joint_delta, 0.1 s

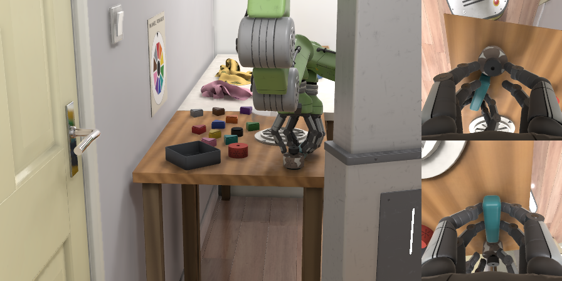R joints -18 6 38 51 54 -127 -172, 482 -27 21, -17 11 -98, -55 -84 0, 20, tips 18 -17 146, 18 19 146, -18 19 145, -18 -18 145. L joints -27 -25 58 69 46 -129 -31, 401 32 54, 0 0 -100, 26 97 0, 39, tips 18 27 147, 18 -27 147, -18 -27 146, -18 27 147. Torso joints 759. Base. Camera -1298 652 591, 94 -22 -28, -23 -97 -2

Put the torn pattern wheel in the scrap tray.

R501494521485503499500485t500533481i500454472m500453467r500545468 L486521459536520470248501t500500500i500500500m500500500r500500500 T497 B500500500
